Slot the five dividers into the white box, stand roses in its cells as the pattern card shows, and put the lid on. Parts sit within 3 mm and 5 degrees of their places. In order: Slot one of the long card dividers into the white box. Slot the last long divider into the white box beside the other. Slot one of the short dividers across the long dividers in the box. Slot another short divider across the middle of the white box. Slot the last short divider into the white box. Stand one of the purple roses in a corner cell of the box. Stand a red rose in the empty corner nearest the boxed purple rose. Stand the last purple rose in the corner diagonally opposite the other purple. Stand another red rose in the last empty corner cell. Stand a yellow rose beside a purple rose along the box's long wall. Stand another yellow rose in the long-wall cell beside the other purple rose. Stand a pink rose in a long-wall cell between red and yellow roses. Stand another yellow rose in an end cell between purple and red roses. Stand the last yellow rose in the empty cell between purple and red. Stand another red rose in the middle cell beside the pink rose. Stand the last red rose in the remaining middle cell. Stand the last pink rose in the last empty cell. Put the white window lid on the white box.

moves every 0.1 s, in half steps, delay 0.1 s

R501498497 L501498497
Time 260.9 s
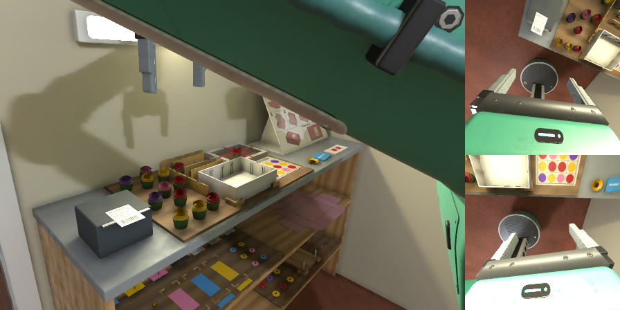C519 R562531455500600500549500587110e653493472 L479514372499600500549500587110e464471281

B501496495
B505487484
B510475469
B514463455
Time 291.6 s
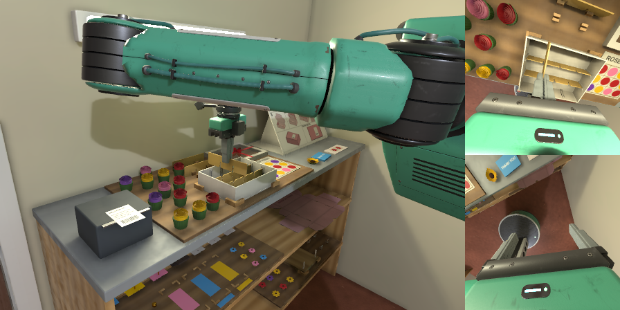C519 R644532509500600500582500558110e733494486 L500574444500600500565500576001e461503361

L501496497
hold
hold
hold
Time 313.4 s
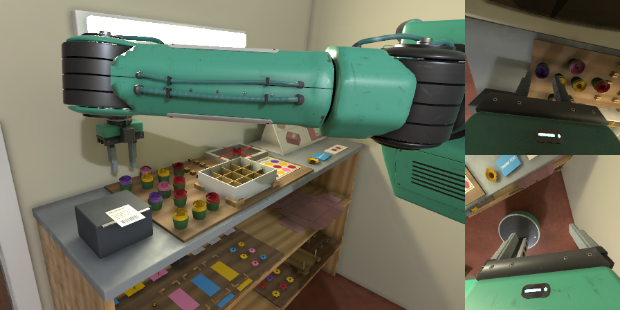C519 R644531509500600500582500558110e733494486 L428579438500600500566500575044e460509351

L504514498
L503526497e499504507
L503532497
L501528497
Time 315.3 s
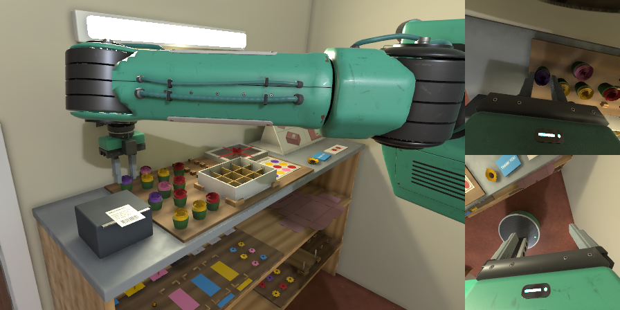C519 R644531509500600500582500558110e733494486 L429585438500600500566500575033e460510352

L528424510
L557440524504500498500
L583468535505500496500
L596486539504502494500e502490521
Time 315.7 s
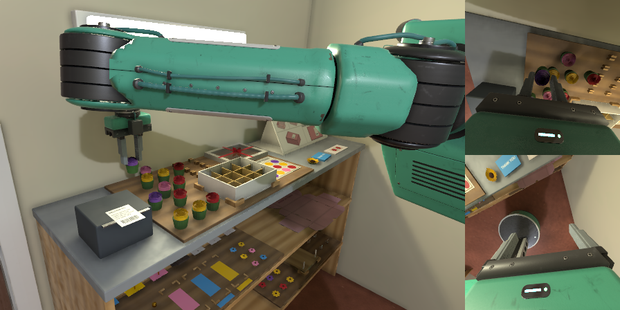C519 R644531509500600500582500558110e733494486 L438572442501600502566498575033e460506351

L598496540504500494500
L598498540505500496500
L598498540505500496500
L598498540507500495500
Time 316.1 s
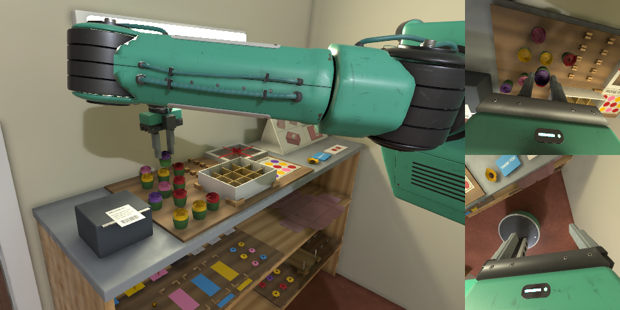C519 R644531509500600500582500558110e733494486 L462571452504600505566493575033e460505357

L596500541506500493500
L596500541504500494500e507496545
L596498541505500496500
L598498538505500496500
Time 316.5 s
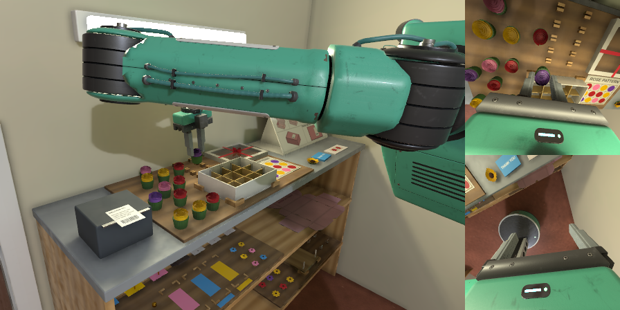C519 R644531509500600500582500558110e733494486 L481571461508599509565489575033e462505366

L596498539505500496500
L593498538505500496500
L588498535505500496500
L564498526505500496500e514500540
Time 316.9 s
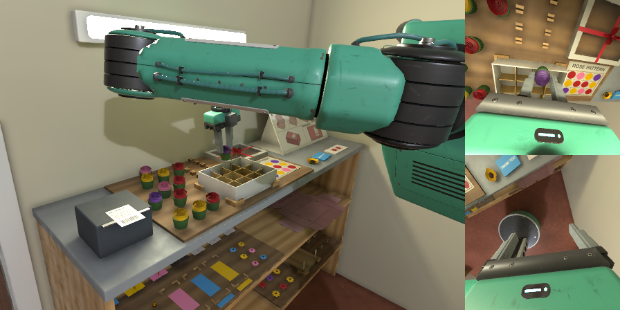C519 R644532509500600500582500558110e733494486 L505571471511599512565484574033e465506378

L541498516e509498527
Re497494503 L519498505e507500512
hold
hold
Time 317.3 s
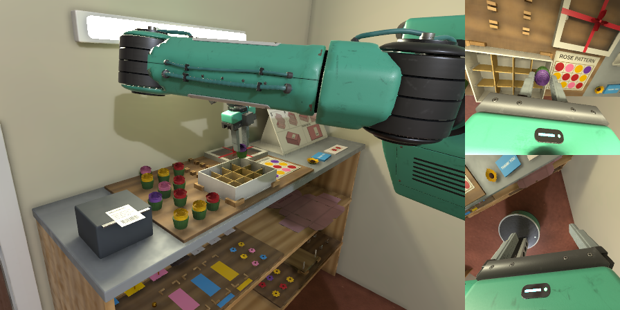C519 R644532509500600500582500558110e733494486 L510572473512598513565482574033e466505381

hold
hold
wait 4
L497498497
hold
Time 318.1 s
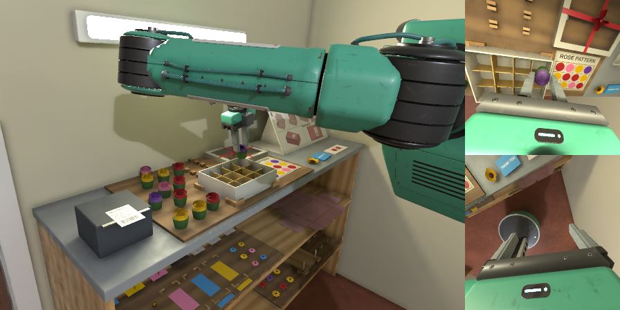C519 R644532509500600500582500558110e733494486 L510571473512598514565482574033e466505381

hold
hold
L498512496
L498528496
L498542496
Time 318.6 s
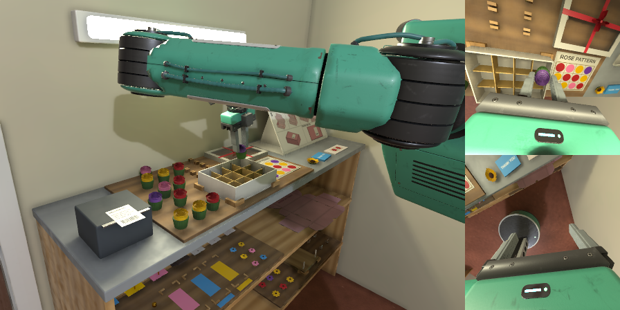C519 R644531509499600500582500558110e733494486 L510574473512598513565482574033e466507381

L501546497
L501538497
L499524498
L499512498
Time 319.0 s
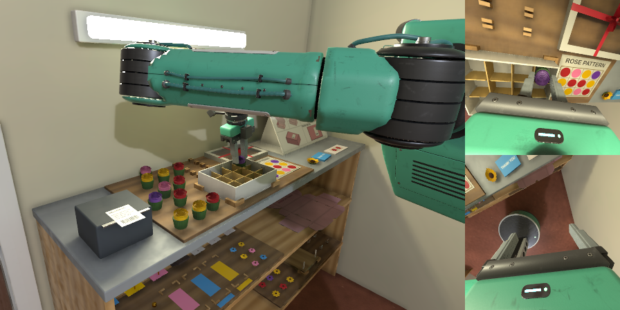C519 R644531509500600500582500558110e733494486 L510583473512598513565482574033e466511382

hold
hold
hold
L499498498502500499504
hold
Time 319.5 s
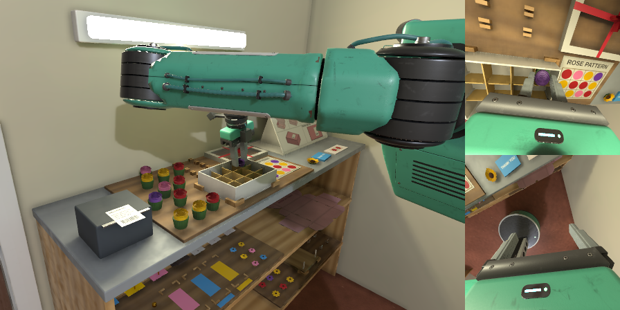C519 R644531509499600500582500558110e733494486 L510584473512598514565482574033e466511382

L500498496
hold
L499490498
L495476498
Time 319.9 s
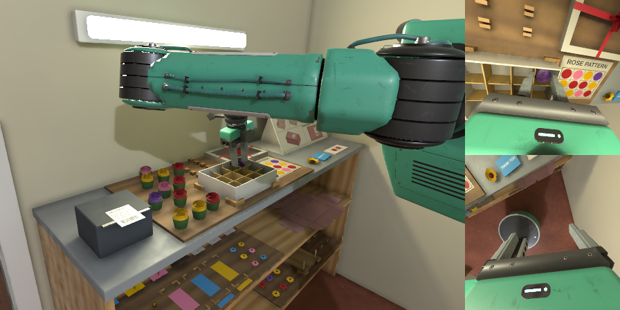C519 R644531509499600500582500558110e733494486 L510583473512598514565481574037e466511381

L474464495498500501500
L441462492495500504500
L414472490491500506507
L400490489492500507500e495488489
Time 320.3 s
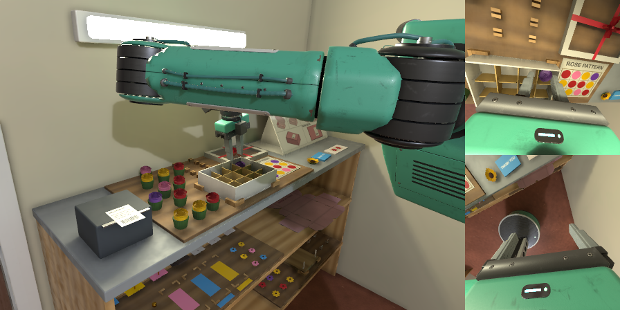C519 R644531509499600500582500558110e733494486 L501576472510599511565485574037e465508378

Re496496502 L393504487492500507500e494492490
L391510486492500507500
L393508487492500507500
L399504490493500509500
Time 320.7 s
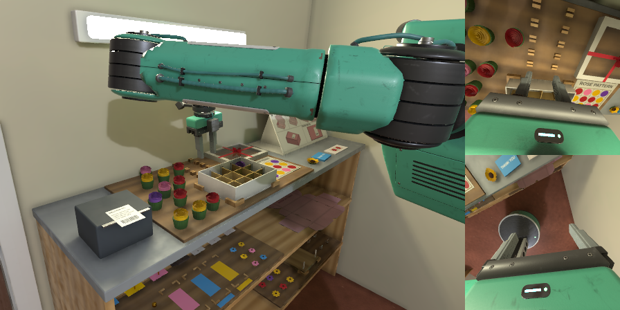C519 R644532509499600500582500558110e733494486 L477577470505600505566493575044e464507375

L416506489492500507500
L441504492496500506500
L468502496497500503500
L488500496
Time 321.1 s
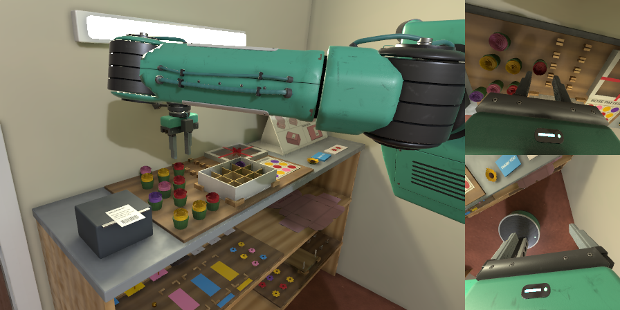C519 R644531509500600500582500558110e733494486 L461579468501600501566499575044e464508376

hold
hold
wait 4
L502498499
hold
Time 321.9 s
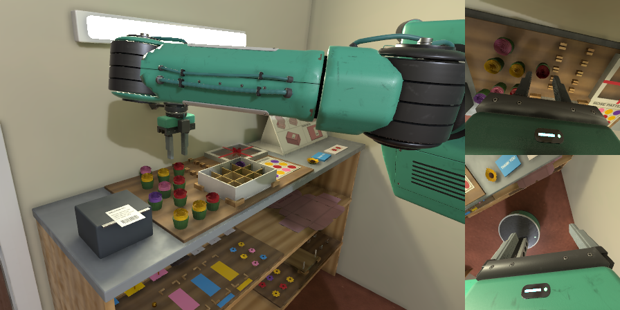C519 R644531509500600500582500558110e733494486 L460579468500600500566500575044e464508376

hold
hold
L503506497
L506516498
L504526498
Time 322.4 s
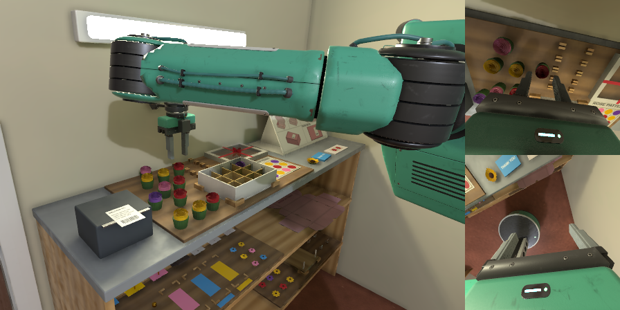C519 R644531509500600500582500558110e733494486 L461580468500600500566500575044e464509377

L501532497
L501530497
L501522497
hold
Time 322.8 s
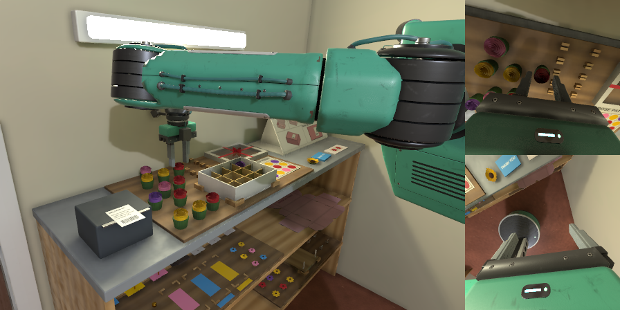C519 R644531509500600500582500558110e733494486 L461586468500600500566500575044e465512377

hold
L501498497501500502489
hold
hold
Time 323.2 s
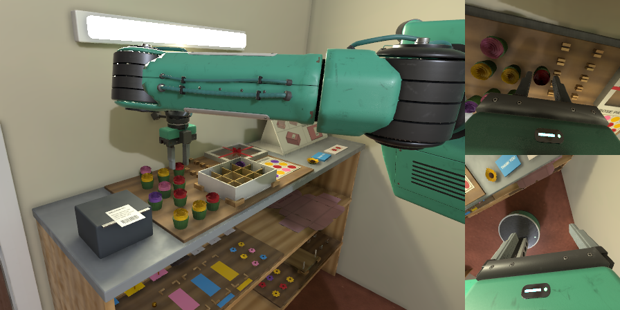C519 R644531509500600500582500558110e733494486 L461587468500600500566500575035e465512377

L499498498500500500497
hold
hold
hold
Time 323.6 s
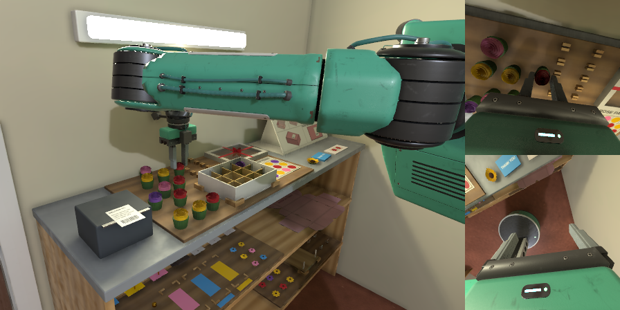C519 R644531509500600500582500558110e733494486 L461587468500600500566500575033e465512377

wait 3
L501482497
L503462497
Re497498503 L516438496502500499500e498468494
L534424493501500497500
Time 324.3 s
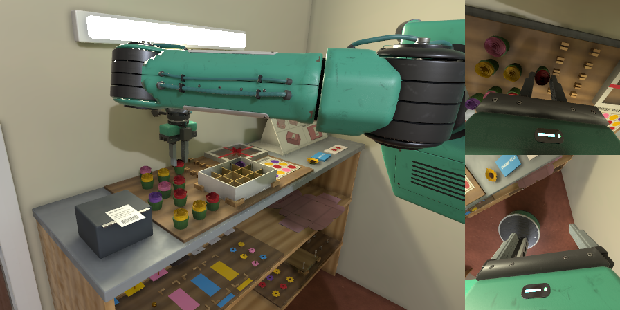C519 R644531509500600500582500558110e733494486 L461582468500600500566500575033e464508376

L566440486503500497500
L593470484506500493500
L605488481506500493500
L606496480506500493500
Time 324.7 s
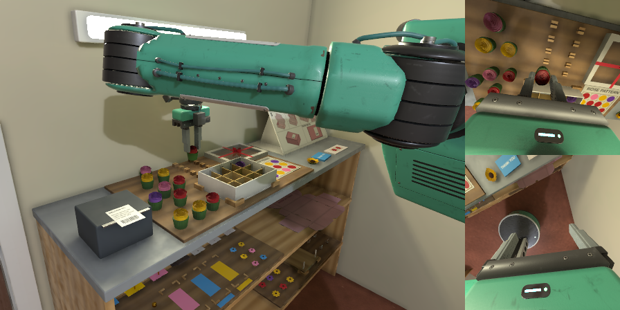C519 R644531509500600500582500558110e733494486 L480571465503600504566495575033e463504372

L606500480506500493500e500500500
L606500480506500493500e501496502
L608498480506500493500
L606498480506500493500
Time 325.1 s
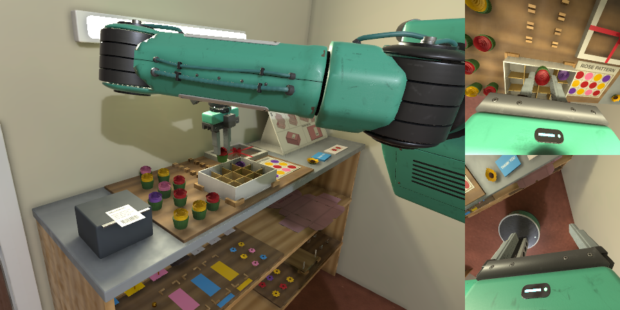C519 R644532509500600500582500558110e733494486 L501571462507599508565489575033e463503372

L605500481506500493500
L596500482506500493500
L572498486504500494500
L546498490503502497500
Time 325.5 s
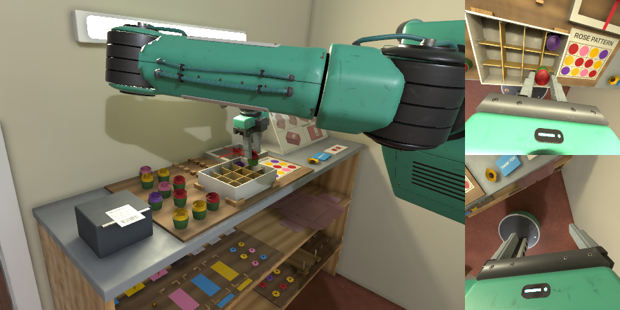C519 R644531509499600500582500558110e733494486 L524571458511599513565483574033e464504376

L523500493
hold
L499498498
L499498498
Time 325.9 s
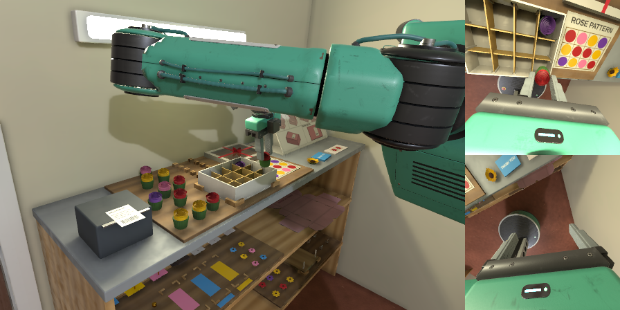C519 R644532509500600500582500558110e733494486 L527572457512598513565482574033e465505377

hold
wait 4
L498498496
hold
hold
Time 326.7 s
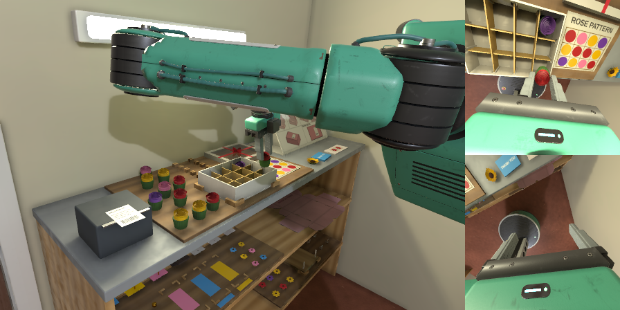C519 R644531509499600500582500558110e733494486 L527572457512598513565482574033e465505377

hold
L499512498
L501528497
L501542497e500516504
L499546498
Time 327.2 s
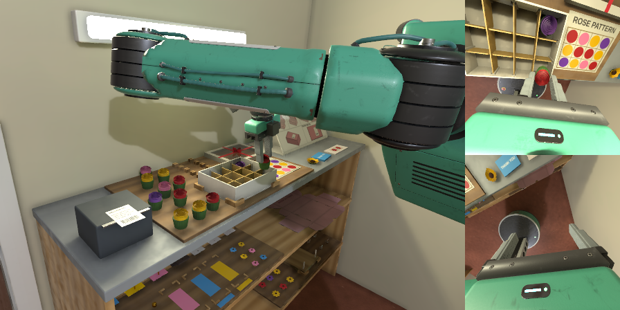C519 R644531509499600500582500558110e733494486 L527576457512598513565482574033e465507378

L498538496
L500526496
hold
L499502498
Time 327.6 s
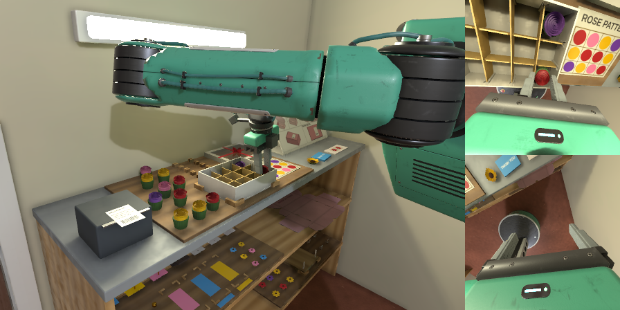C519 R644532509500600500582500558110e733494486 L527584457512598513565482574033e465510378

hold
hold
L501498497502500499505
hold
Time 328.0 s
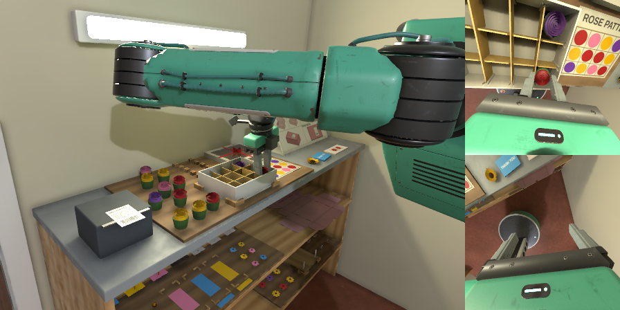C519 R644532509499600500582500558110e733494486 L527584457512598514565482574035e465510378

hold
hold
L499496498
L497484497
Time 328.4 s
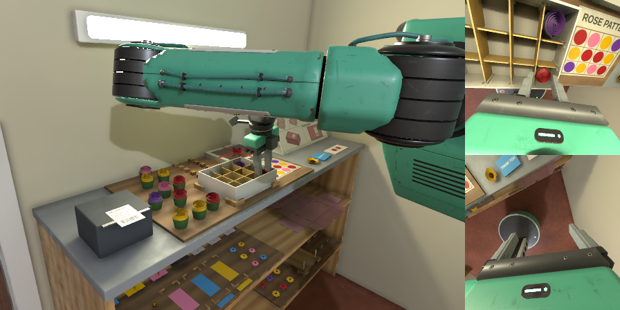C519 R644532509499600500582500558110e733494486 L527583457512598514565482574038e465510378

L491470493
L467462477498500501500
L438462460495500504507
L419476451495500504500
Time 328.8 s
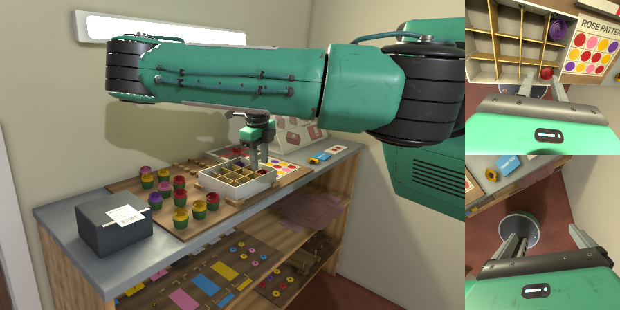C519 R644532509499600500582501558110e733494486 L520576453511599512565484574039e463506370

L412496448495500504500e485492422
Re496496502 L408504445495500504500e488494423
L408502445495500504500e492500421
Re498490501 L408502445496500506500e493498429
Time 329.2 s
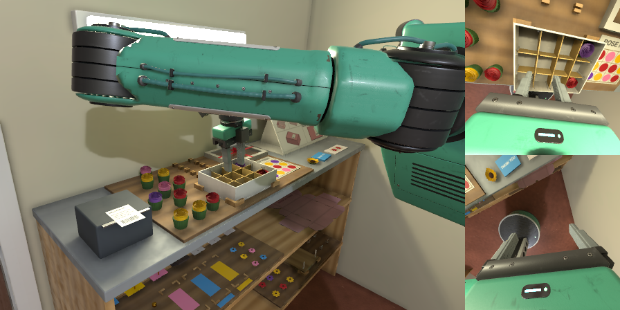C519 R644531509499600500582500558110e733494486 L500576441508599509566488574045e460505352

L410506444494500507500e498504432
L409504446493500505500e500500437
L409506446495498504500e503504438
L409502446496500506500e504500442
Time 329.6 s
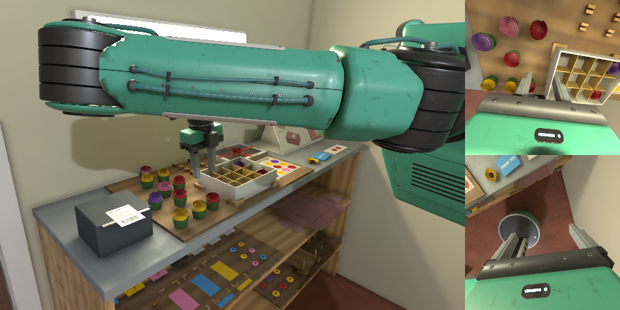C519 R644531509500600500582500558110e733494486 L477577428504600505566494575045e460506336

L411504446494500507500
L412504448493500505500
L418504452495500504500
L440502464497500503500
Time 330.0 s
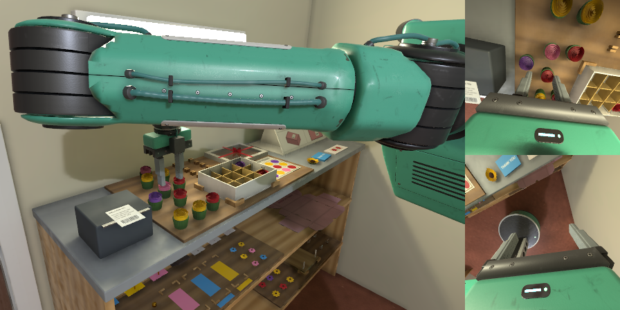C519 R644531509500600500582500558110e733494486 L458579417501600501566499575045e461507326

L464500476
L482498488499500503500
hold
hold
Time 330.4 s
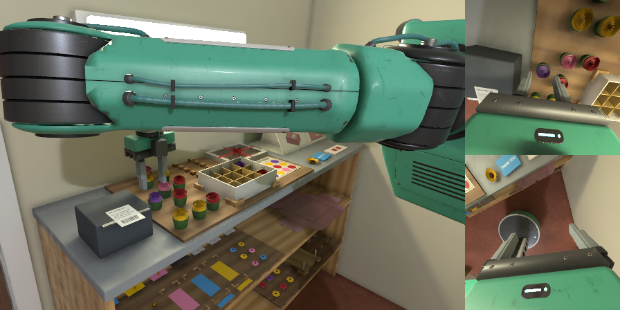C519 R644531509500600500582500558110e733494486 L454579415500600500566500575045e462507323

hold
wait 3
L502498499
L503498501
hold
